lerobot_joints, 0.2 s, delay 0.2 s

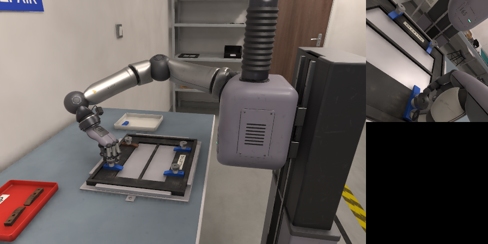R joints 102 21 64 73 140 91 59, 458 -35 41, 1 0 -100, -96 30 -1, 20, tips 12 17 104, 12 62 105, 5 37 62, -9 34 55. Torso joints 706. Base. Camera 124 589 458, 15 -91 -40, -99 -16 0
{"j1.pos": 102.0, "j2.pos": 21.3, "j3.pos": 64.0, "j4.pos": 72.9, "j5.pos": 139.9, "j6.pos": 91.0, "j7.pos": 59.0, "grip.pos": 25, "thumb_x.pos": 12.4, "thumb_y.pos": 17.0, "thumb_z.pos": 104.4, "index_x.pos": 12.2, "index_y.pos": 62.5, "index_z.pos": 104.9, "middle_x.pos": 5.0, "middle_y.pos": 36.7, "middle_z.pos": 61.5, "ring_x.pos": -8.7, "ring_y.pos": 33.6, "ring_z.pos": 54.9, "t1.pos": 706.1, "forward.pos": 0.0, "left.pos": 0.0, "turn_left.pos": 0.0}

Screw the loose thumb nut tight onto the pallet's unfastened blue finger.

{"j1.pos": 105.3, "j2.pos": 8.8, "j3.pos": 60.4, "j4.pos": 74.0, "j5.pos": 121.9, "j6.pos": 105.2, "j7.pos": 13.5, "grip.pos": 25, "thumb_x.pos": 12.5, "thumb_y.pos": 17.7, "thumb_z.pos": 104.5, "index_x.pos": 12.1, "index_y.pos": 62.1, "index_z.pos": 104.8, "middle_x.pos": 4.9, "middle_y.pos": 37.0, "middle_z.pos": 62.0, "ring_x.pos": -8.8, "ring_y.pos": 33.7, "ring_z.pos": 54.7, "t1.pos": 706.6, "forward.pos": 0.0, "left.pos": 0.0, "turn_left.pos": 0.0}
